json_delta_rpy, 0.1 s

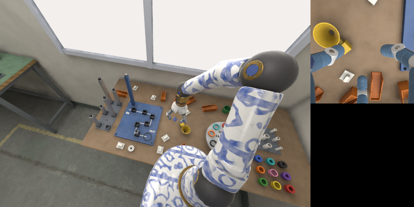R 406 125 120, -4 0 -100, 63 78 -2, 63, tips 0 -39 147, 35 20 147, -34 20 146. Base. Camera 10 168 813, 55 13 -82, 24 -97 0

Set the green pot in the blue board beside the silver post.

{"arm": {"position": {"x": 12.1, "y": -21.1, "z": -0.1}, "rotation": {"roll": 0.0, "pitch": -0.2, "yaw": -3.3}}}
